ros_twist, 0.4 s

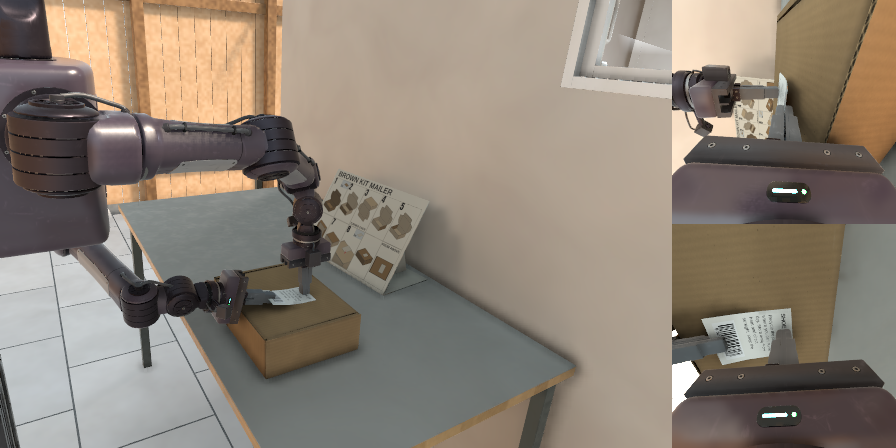R 558 19 911, 0 0 -100, 100 0 0, 0. L 464 20 910, 97 0 -25, -25 0 -97, 0. Base. Camera 47 -879 1461, 52 78 -34, 85 -53 6

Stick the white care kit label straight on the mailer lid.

right_twist: {linear: {x: -0.002, y: -0.001, z: -0.010}, angular: {x: 0.00, y: 0.00, z: 0.00}}
right_gripper: {position: 0.000}
left_twist: {linear: {x: 0.000, y: 0.000, z: 0.000}, angular: {x: 0.00, y: 0.00, z: 0.00}}
left_gripper: {position: 0.000}
cmd_vel: {linear: {x: 0.000, y: 0.000}, angular: {z: 0.000}}
